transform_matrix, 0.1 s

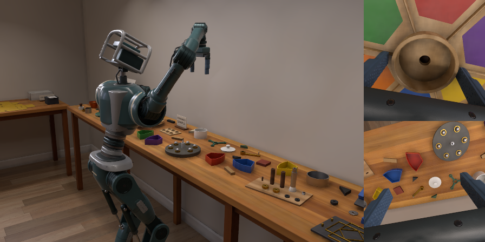R 351 -224 1349, 0 0 -100, 0 100 0, 110. L 498 606 916, -1 0 -100, 0 100 0, 110. Base. Camera -735 -1585 1530, 56 79 -25, 81 -58 0
right matrix: -1.000 0.001 0.001 0.351 0.001 1.000 0.001 -0.224 -0.001 0.001 -1.000 1.349; gripper: 0.110
left matrix: -1.000 -0.001 -0.009 0.498 -0.001 1.000 -0.004 0.606 0.009 -0.004 -1.000 0.916; gripper: 0.110
base: 0.000 0.000 0.000

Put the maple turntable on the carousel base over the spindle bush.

right matrix: -1.000 0.001 0.000 0.351 0.001 1.000 0.001 -0.224 0.000 0.001 -1.000 1.349
left matrix: -1.000 -0.002 -0.008 0.498 -0.002 1.000 -0.003 0.606 0.008 -0.003 -1.000 0.912
